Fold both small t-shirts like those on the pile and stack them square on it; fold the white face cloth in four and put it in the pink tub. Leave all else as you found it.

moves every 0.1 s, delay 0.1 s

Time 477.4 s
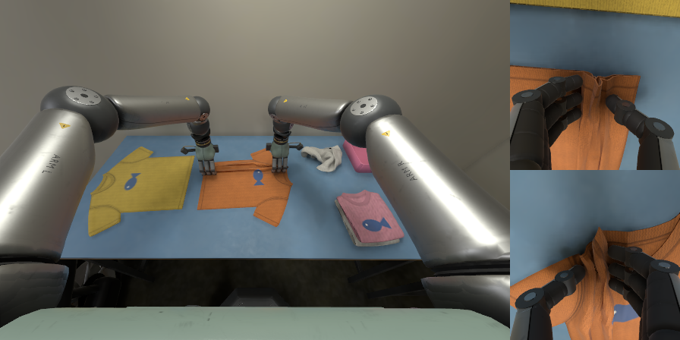C549 R522643385500600498506498400020t500483641i523522645m500522645r477521645e553543322 L447644381500600498494502600029t500523644i523476646m500476646r477476646e419538320 E500549

R501500498t500498503i500499501m500498501r500498501 Lt500506501m500498501r500498501
R501501498t500494505i500501502m500500502r500501502 L500502498
Rt500494504 Lt500505501m500498500
Rt500495503m500501501
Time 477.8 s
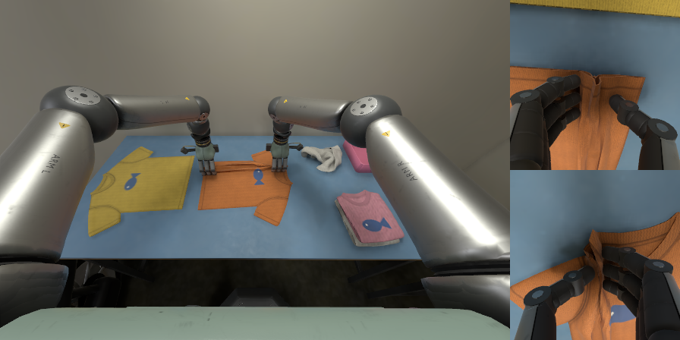C549 R522643385500600498506498400008t500490640i523517644m500516644r477515644e553543322 L447643381500600498494502600035t500527645i523474647m500475647r477475647e419538320 E500549

R501502499t500496502i500501501m500501501r500501501
Rt500496502m500502501
Rt500496502i500501501r500502501 Lt500498500i500503500m500503500r500503500
R501503498t500493502i500503501m500504501r500504501 Lt500496499m500502499
Rt500490502i500504501m500505501r500506501 Lt500485496i500508498m500507498r500508498
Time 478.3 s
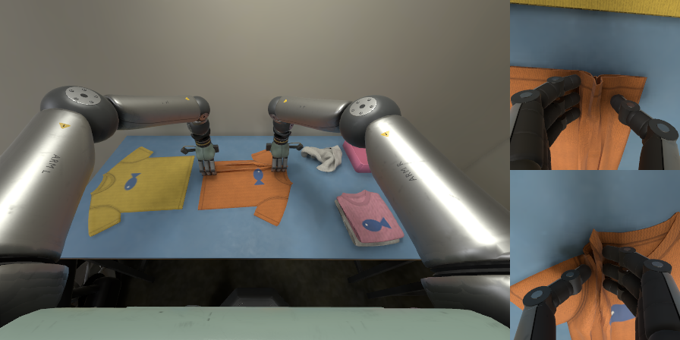C549 R522643386500600498505498400012t500486643i523517646m500517645r477516645e553543323 L447643382500600498494502600036t500528645i523475647m500475647r477475647e419538320 E500549

R501502498t500490502i500505501m500506501 Lt500476491i500512496m500512496r500512496
Rt500490502i500505501m500505501r500506501 Lt500478492i500512496m500512497r500512496
Rt500491502m500505501r500505501 Lt500488496i500508498m500508499r500508498
Rt500491502i500503500m500504501 L500500499t500499502i500502501m500503501r500503501
